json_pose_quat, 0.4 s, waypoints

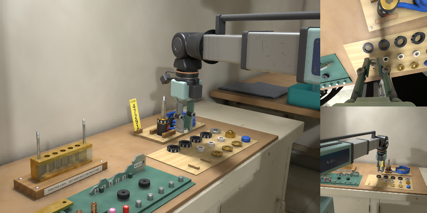R 712 -269 78, 0 0 -100, -21 -98 0, 21. Base. Camera 159 579 412, 58 -77 -27, -79 -61 4
{"arm": {"position": [0.712, -0.269, 0.078], "rotation": [0.000, 0.994, -0.106, -0.001], "gripper": 0.021}, "base": [0.000, 0.000, 0.000]}

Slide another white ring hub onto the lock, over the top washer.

{"arm": {"position": [0.829, -0.328, 0.163], "rotation": [-0.001, 0.987, 0.158, -0.001], "gripper": 0.013}}
